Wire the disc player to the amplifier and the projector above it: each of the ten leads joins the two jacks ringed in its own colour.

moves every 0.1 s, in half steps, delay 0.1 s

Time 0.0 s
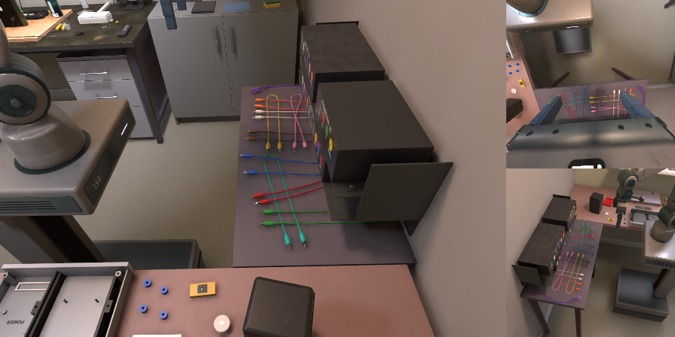C545 R458560434500600500502500600110e385479390

hold
B505500500
B518500500
B534500500
B544500500
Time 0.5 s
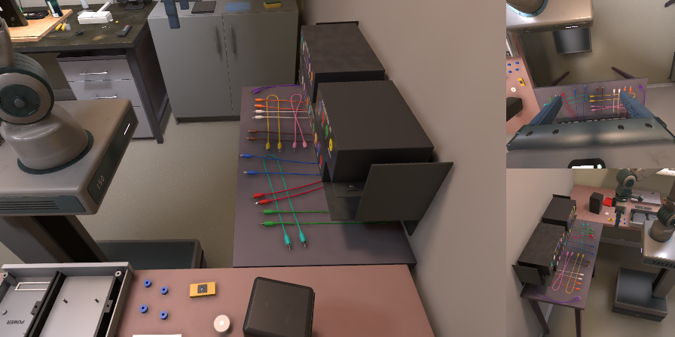C545 R461560434500600500502500600110e388479390

B544500500
B533500500
B515500500
hold
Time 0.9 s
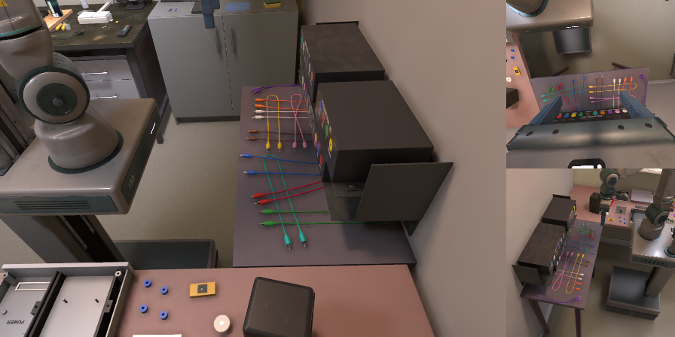C545 R479561434499600500502500600110e404479390

hold
hold
hold
hold
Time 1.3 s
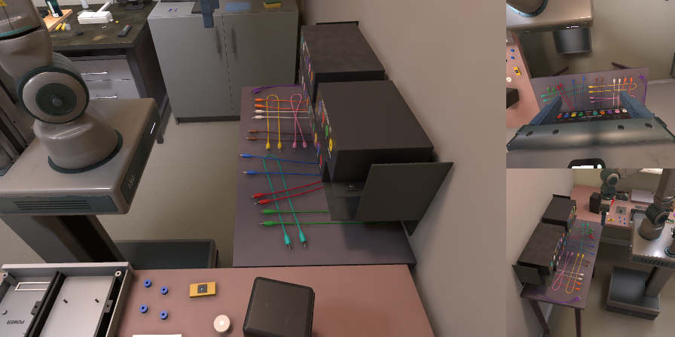C545 R477560434500600500502500600110e405479390

hold
hold
hold
R505518496500500500460
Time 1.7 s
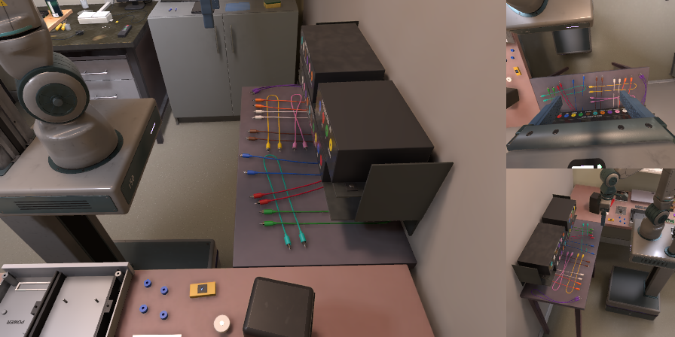C545 R477560434500600500502500600110e405479390

R509540492500500500460
R519576483501502503460
R527602477501504505460
R532622472502506508472
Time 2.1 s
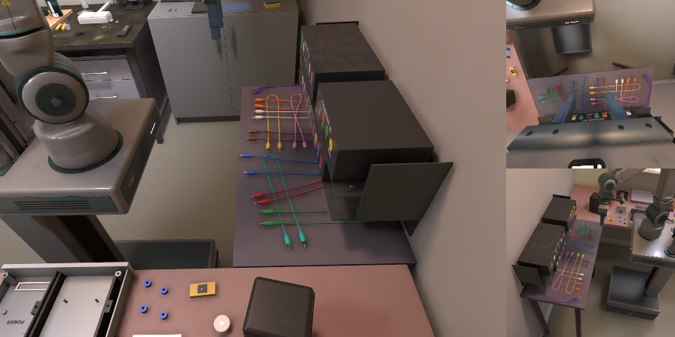C545 R480571431499600500503500600042e408479392

R532628472501508510500
R532628472501510510500
R529628473501508510500
R527630477501508510500
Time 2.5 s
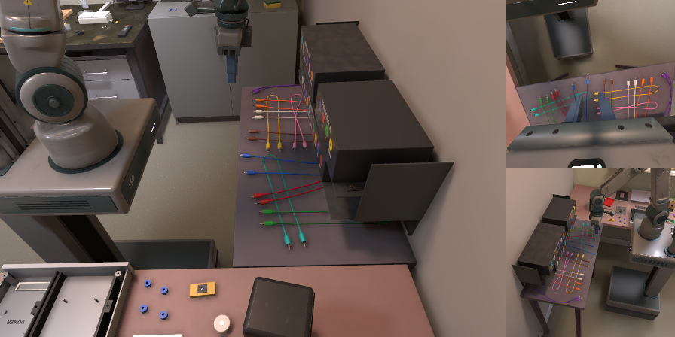C545 R487598426491600502509499600028e425483400

R523632481501508510500
R518634485499508509500
R511632488499508509500
R507626492500506507500
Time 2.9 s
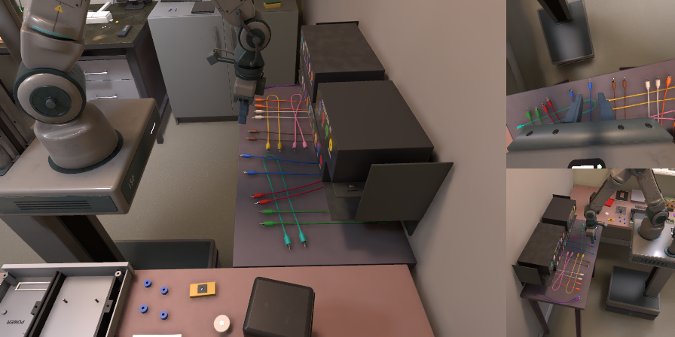C545 R491625422484599502514500599028e448494407

R504612498501504503500
R501582498502502501500
R500550500
R500522500
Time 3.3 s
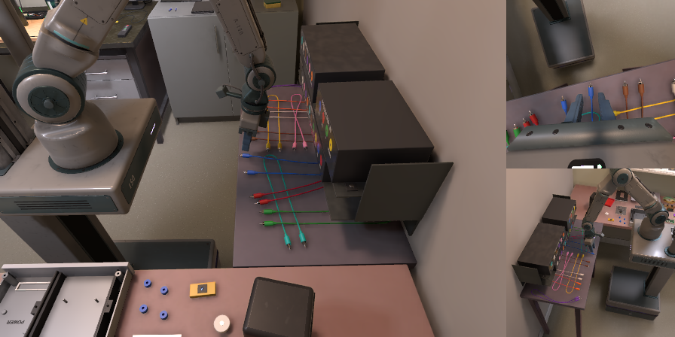C545 R492646421481598503517500599028e466508410

R500508500
hold
hold
hold
hold
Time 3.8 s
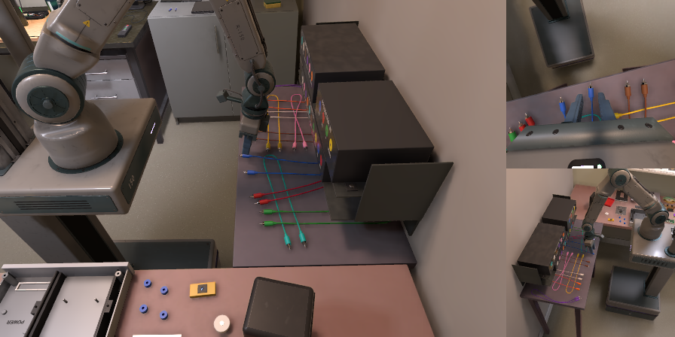C545 R492648421481598503517500599028e468510410

hold
R502510501501500503495
R502522501500500507500
R499530502500500507500
R499532502501500505500
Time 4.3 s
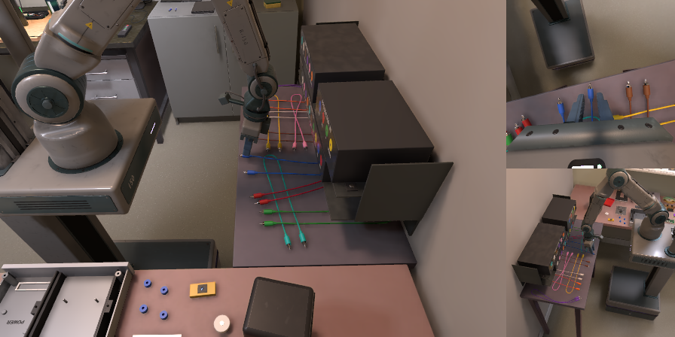C545 R492650421479598504517500599023e470512410

R497526501
R497520501
R497512501
hold
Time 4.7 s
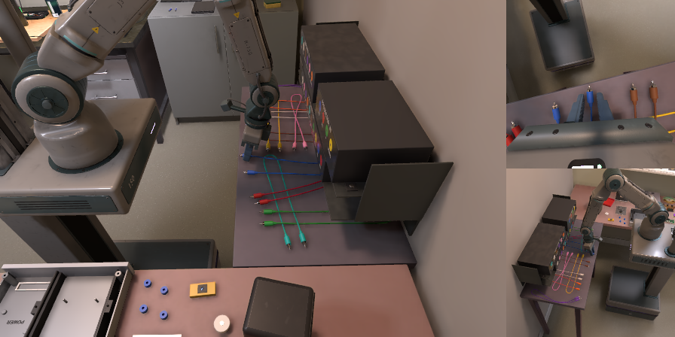C545 R491656421477597504517500599023e474517410

hold
R498502499499500502477
hold
hold
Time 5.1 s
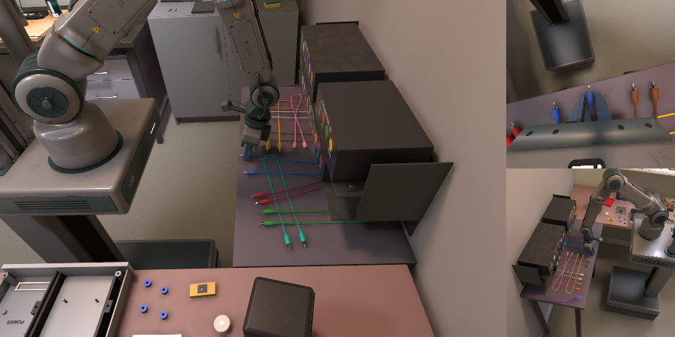C545 R491656421476597504517500599011e474517410

hold
hold
hold
R511488502
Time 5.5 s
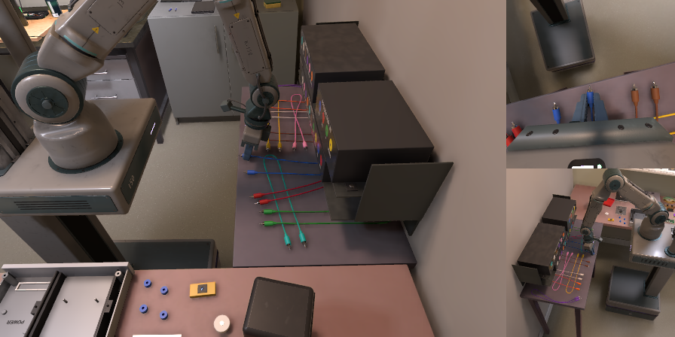C545 R491656421476597504517500599011e474517411

R521470500500508500500
R532450497493536496500
R536442493484568491500
R534446489480592486500
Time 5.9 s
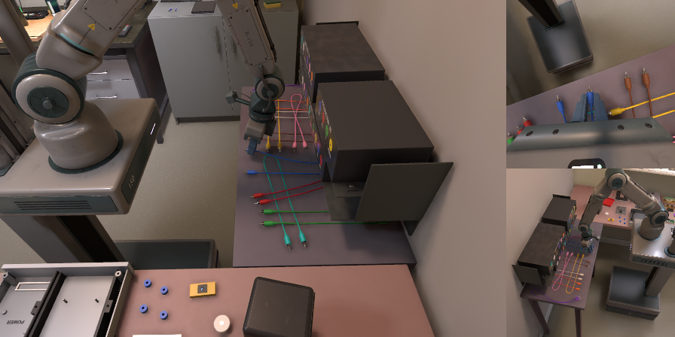C545 R496649421479598504533503594011e471514411

R530456485481602485500
R525464477486606485500
R524466475490608485500
R520468470493608484500
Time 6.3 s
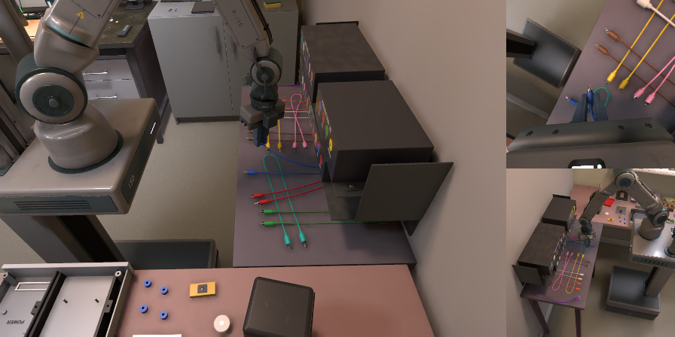C545 R501641418490599503583506556011e462507417

R519470467495608485500
R518474462499608486500
R517478459502608485500
R515480458506606482500
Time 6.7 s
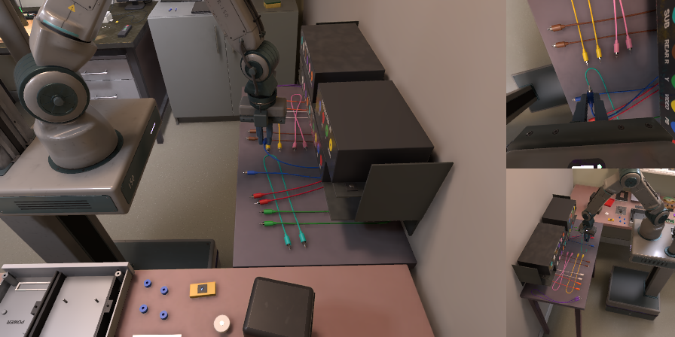C545 R505635412503600503598497482011e455503420

R514480460510606483500
R513480457514606483500
R516480456516604484500
R521478452518596485500
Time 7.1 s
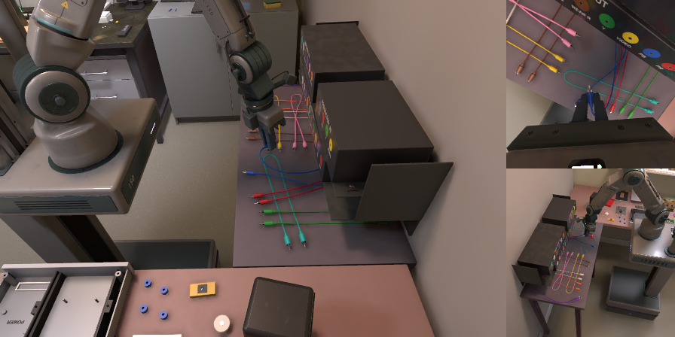C545 R509630402519598501549492413011e452500419

R525478452518582485500e497494489
R528484463512552491500e505502496
R528492479505524496500
R521496491
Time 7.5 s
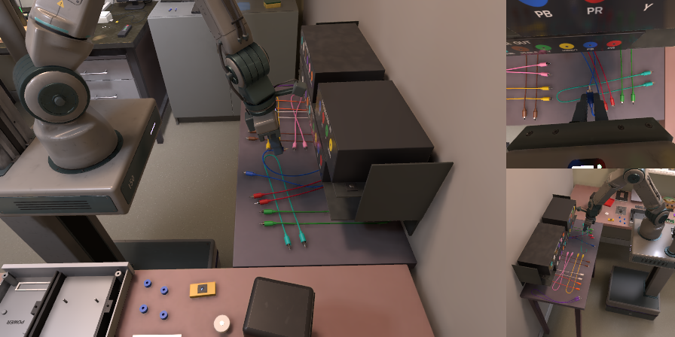C545 R514626393528596500502500400011e451499417

hold
hold
hold
hold
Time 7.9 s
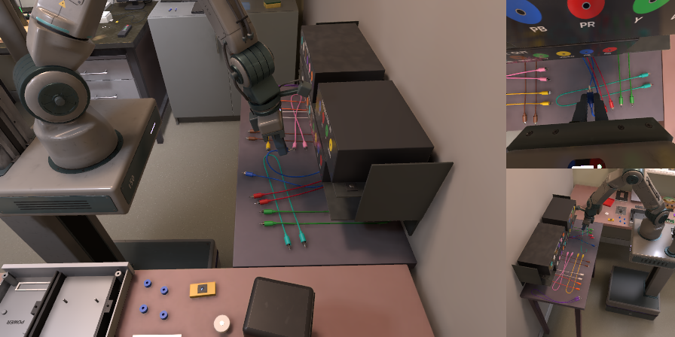C545 R516626393528596500500500400011e452500418

hold
hold
hold
hold
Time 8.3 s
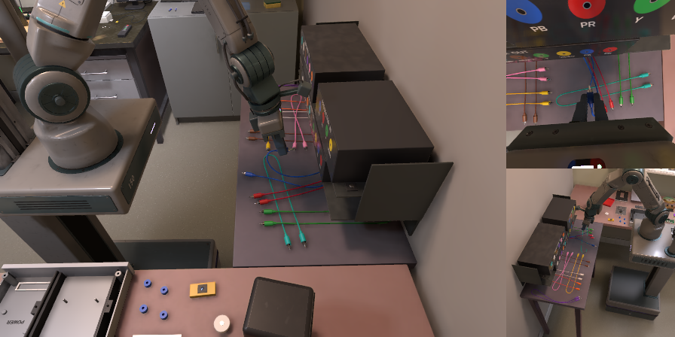C545 R516626393528596500500499400011e452500418

hold
hold
R518500501501500503500
R537500500501502505500
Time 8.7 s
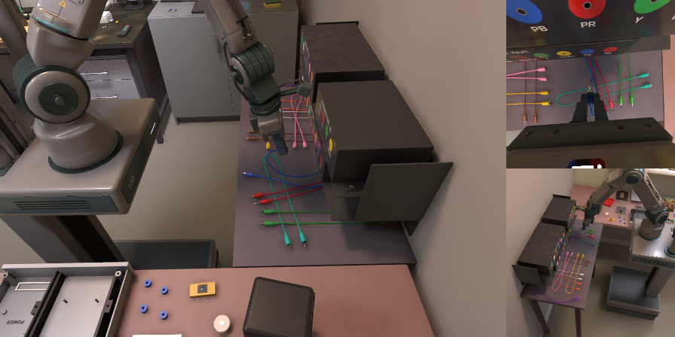C545 R516626393528596500501499400011e452500418

R556502500500502507500
R560500500501500505500
R548500500
R535498499
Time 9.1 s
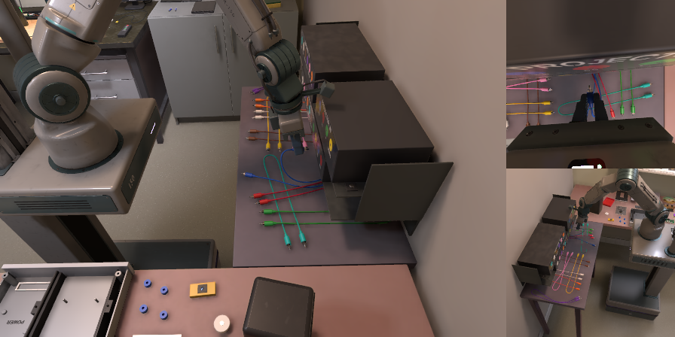C545 R527626393523597501500501400011e457506423

R523498500500500500500
R516498500
R512502500
R514500499
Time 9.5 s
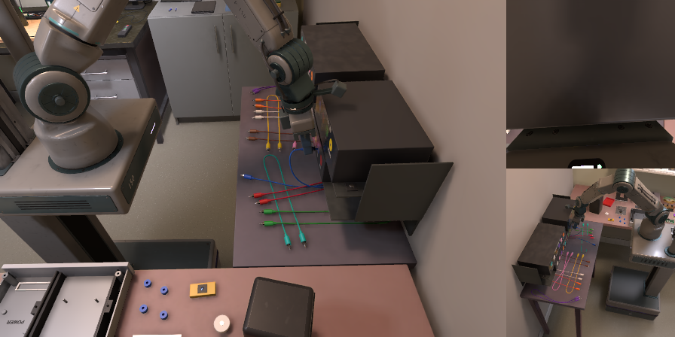C545 R531626393523597501500501400011e460509424

R521500500
R525502501
R521502500
R518502501
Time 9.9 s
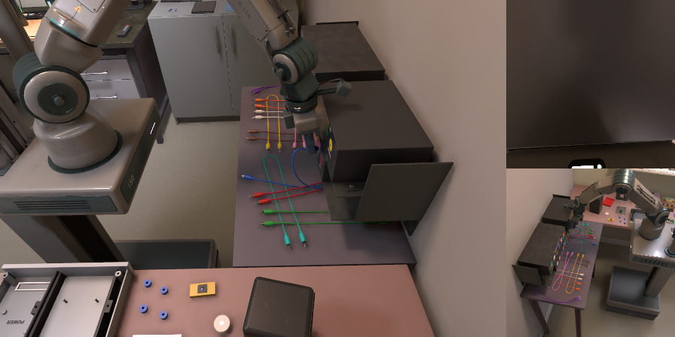C545 R533625393522597501500501400011e461511424

hold
hold
hold
hold
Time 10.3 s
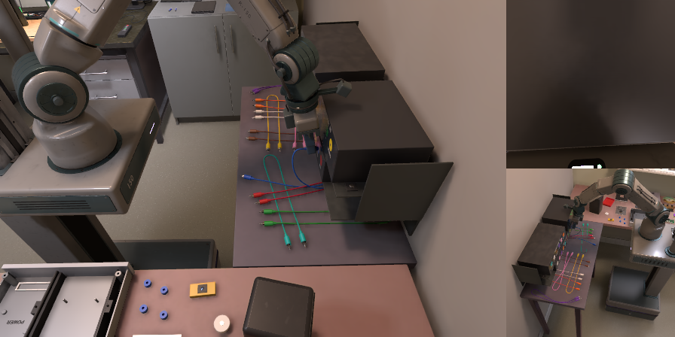C545 R533625393522598501500501400011e462511424

R510502499
R503502499499500497514
R501502498
R500502500
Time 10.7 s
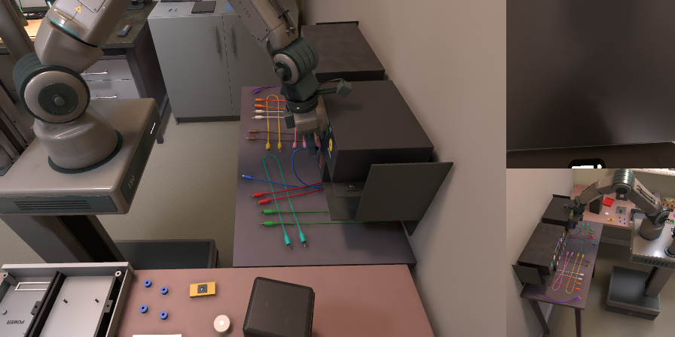C545 R533625393522598500500500400025e462511424

hold
R496498500
R482496499
R463492500500498500500
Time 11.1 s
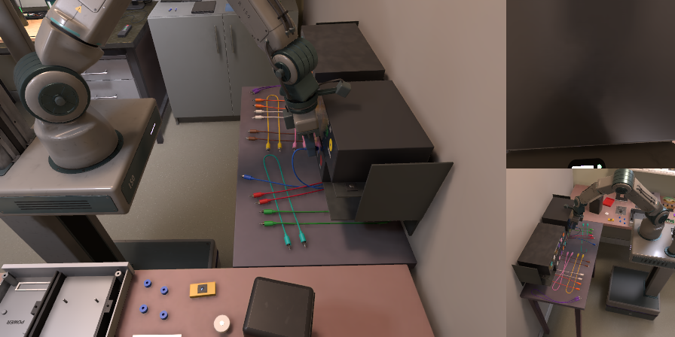C545 R533625392523597500500500400025e461510424

R433486496497488501500
R414482489494472503500
R420484482487444506500
R443492479482416511503
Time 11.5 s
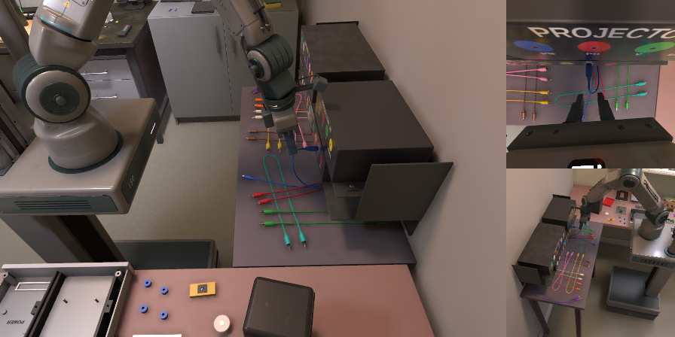C545 R518622391521598500514497401025e454503421

R465498477482402515500
R473498475484398516500
R477498473485398514500
R480500470488398514500
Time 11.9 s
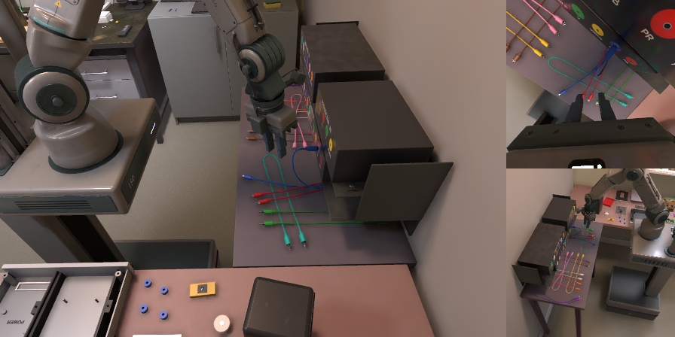C545 R511622386512599500574491434028e452498413

R482508471491398516500
R484516472494398515500
R486524476496398514500
R489528482498398515500
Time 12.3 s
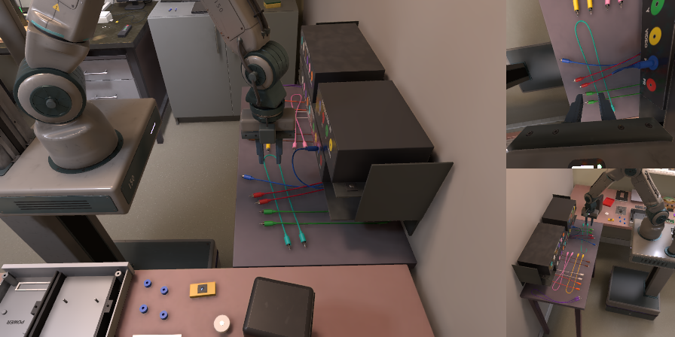C545 R507623381503600499600497492028e454497405

R491532488500398516500
R493534492503398515500
R495536493507398516500
R497536494509398517500
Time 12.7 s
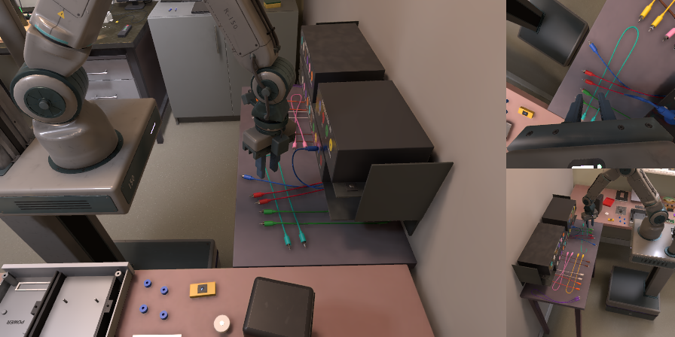C545 R505631378492600497573507567028e460500398

R498536496511400518500e535528472
R498538499513402517500e536532474
R498546499514408515500
R499554497514422512500
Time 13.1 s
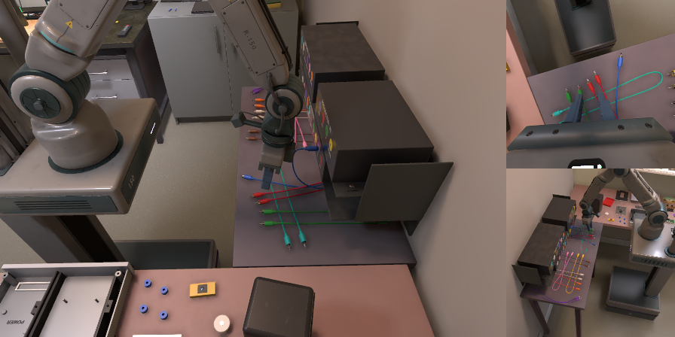C545 R505639377482598497511505599028e468506391

R500550500508454507500
R500540500503482502500
R499520502
hold
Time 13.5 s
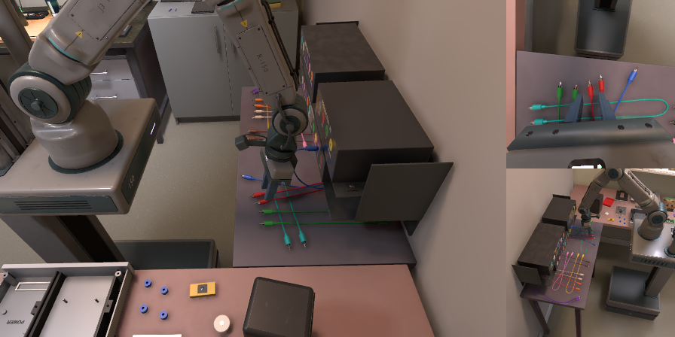C545 R505648377478598496481500598028e474514388

R500500500
hold
hold
R497510501500500496488
R496520500502500489500
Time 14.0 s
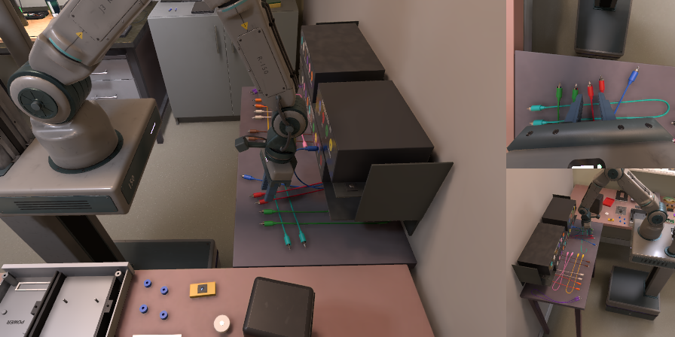C545 R505648377479598496482500598028e475514387

R493528500502498489500
R494530499502498492500
R496528500
R498520499
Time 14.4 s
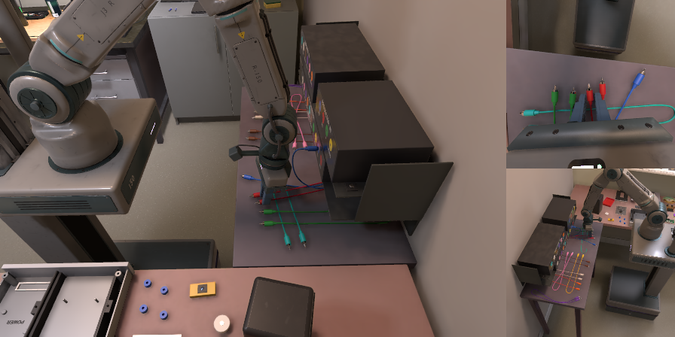C545 R503654377485599497480500598016e476516386

R500510500501500498500
R500506500
hold
hold
